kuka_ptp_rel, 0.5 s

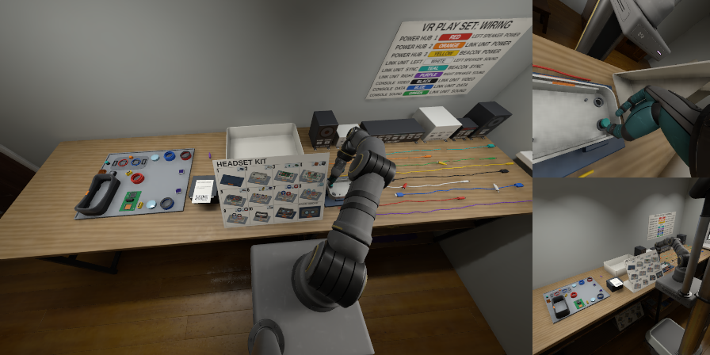R joints 36 69 15 52 -2 94 -160, 451 -192 843, 0 0 -100, -70 72 0, 10, tips 14 24 105, 14 55 105, 6 37 53. Torso joints 576. Base. Head -5 55. Camera 12 151 1538, 57 -5 -82, -9 -100 0

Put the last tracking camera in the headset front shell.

PTP_REL {A1 -6.30, A2 -5.33, A3 3.71, A4 -7.54, A5 10.29, A6 5.37, A7 22.98}
GRIP(10.6)
SET_thumb({thumb_x -1.0, thumb_y 0.0, thumb_z 0.0})
SET_index({index_x -1.0, index_y -0.3, index_z 0.0})
SET_middle({middle_x 0.0, middle_y -0.6, middle_z 7.2})
